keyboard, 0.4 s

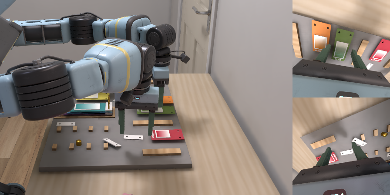R -13 527 883, -1 100 0, -100 -1 6, 65. L 54 542 1108, 0 100 -1, 8 -1 -100, 65. Base. Camera 1410, 1 44 90, 100 -3 0

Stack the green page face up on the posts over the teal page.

L> d3
